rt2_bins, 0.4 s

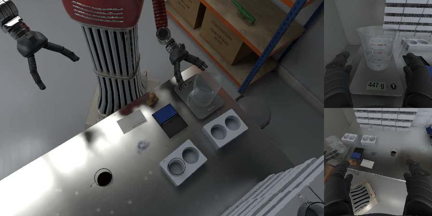R 425 -50 371, 35 66 -66, 86 -51 -5, 126, tips 18 -74 147, 18 74 147, -18 74 147, -18 -74 147. L 168 433 110, 66 71 -26, 73 -68 0, 126, tips 18 74 147, 18 -74 147, -18 -74 147, -18 74 147. Camera 863 338 1098, -45 -2 -89, -15 99 5

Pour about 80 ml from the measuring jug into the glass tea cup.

0 128 128 128 128 128 128 0 128 128 128 128 128 128 128 128 128 128 128 128 145 146 121 128 128 128 0 128 128 128 128 128 128 128 128 128 128 128 128
